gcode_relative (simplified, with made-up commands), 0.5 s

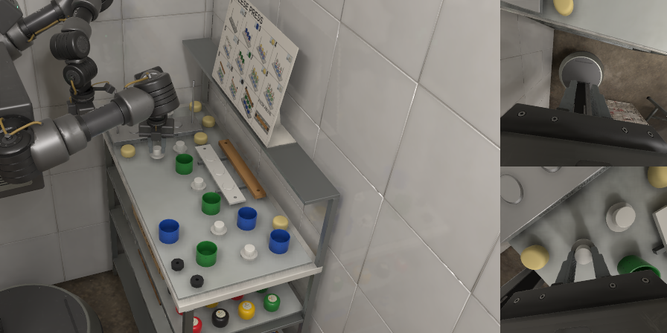R 536 49 47, 6 13 -99, 91 -41 0, 29. L 301 25 181, 0 0 -100, -7 -100 0, 26. Base. Camera -50 -1458 1219, 43 67 -60, 88 -47 9

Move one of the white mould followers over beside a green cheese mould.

T1 G91 G1 X-11.1 Y-112.8 Z1.6 A0.0 B0.0 C0.0 S24.8
